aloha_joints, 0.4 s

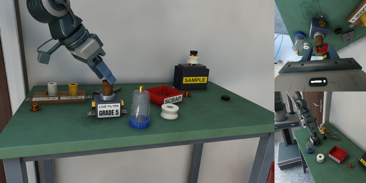R joints -22 24 9 110 -21 9 19, 586 292 114, 53 30 -79, -49 87 0, 54. Torso joints 473. Camera 605 -289 266, 12 94 -32, 99 -11 5
[-0.378, 0.415, 0.156, 1.928, -0.364, 0.151, 0.328, 0.49, 0.473]

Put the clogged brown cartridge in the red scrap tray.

[-0.429, 0.452, 0.093, 1.942, -0.380, 0.078, 0.353, 0.17, 0.473]
